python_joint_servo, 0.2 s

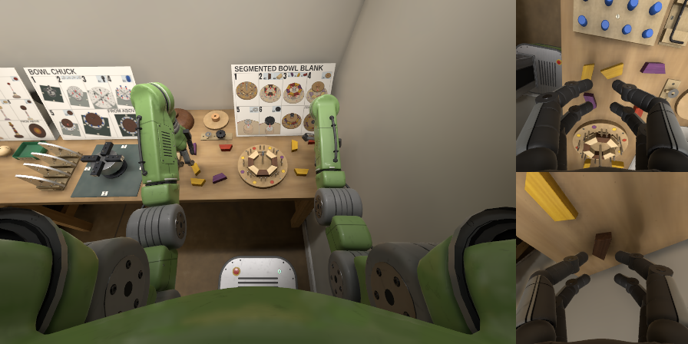R joints 1 6 53 47 87 163 129, 508 -280 60, -23 -30 -93, 85 -52 -4, 36, tips 19 -26 146, 18 26 147, -18 26 146, -18 -26 147. L joints 9 -19 90 44 114 155 -66, 487 259 139, 1 0 -100, 99 15 1, 26, tips 18 21 146, 18 -21 147, -18 -21 146, -18 20 146. Torso joints 682. Base. Head 0 60. Camera 99 1 712, 49 0 -87, 0 -100 0
right.servo_j([0.017, 0.107, 0.922, 0.818, 1.515, 2.842, 2.258])
right.gripper.move(0.036)
right.move_thumb(0.019, -0.026, 0.146)
right.move_index(0.018, 0.026, 0.147)
right.move_middle(-0.018, 0.026, 0.146)
right.move_ring(-0.018, -0.026, 0.147)
left.servo_j([0.152, -0.325, 1.579, 0.769, 1.993, 2.704, -1.148])
left.gripper.move(0.026)
left.move_thumb(0.018, 0.021, 0.146)
left.move_index(0.018, -0.021, 0.147)
left.move_middle(-0.018, -0.021, 0.146)
left.move_ring(-0.018, 0.020, 0.146)
torso.move(0.682)
base.move(0.000, 0.000, 0.000)
head.move(0.000, 1.051)

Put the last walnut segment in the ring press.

right.servo_j([0.017, 0.104, 0.936, 0.810, 1.508, 2.848, 2.251])
left.servo_j([0.164, -0.326, 1.569, 0.782, 1.968, 2.725, -1.183])
left.move_thumb(0.018, 0.021, 0.147)
left.move_index(0.018, -0.021, 0.146)
torso.move(0.680)
